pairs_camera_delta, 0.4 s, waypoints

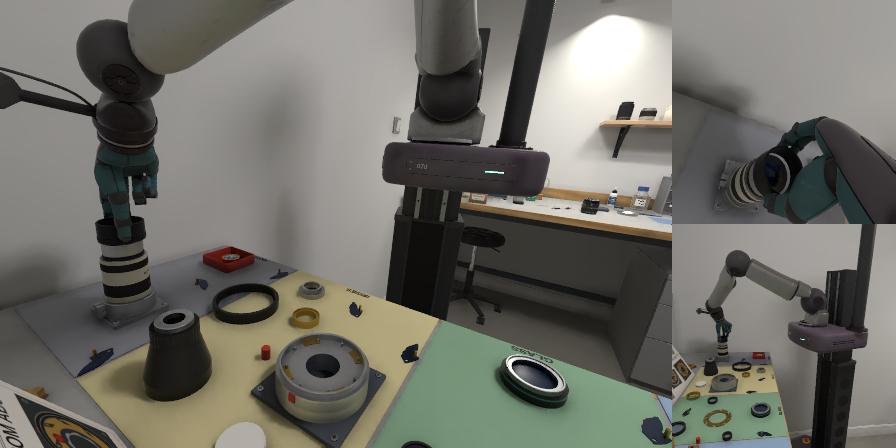R -320 2 448, -6 96 26, -62 -24 74, 51, tips 14 15 124, 25 81 125, 6 81 125, -10 43 56, -22 42 51. Base. Camera 281, 6 -96 -26

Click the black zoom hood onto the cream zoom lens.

position x=-2 y=+25 z=+6 grip=-15 thumb thumb_x=+5 thumb_y=+49 thumb_z=-19 index index_x=-3 index_y=-27 index_z=-6 middle middle_x=+0 middle_y=-27 middle_z=-9 ring ring_x=+0 ring_y=-1 ring_z=+0 little little_x=+1 little_y=+0 little_z=+1
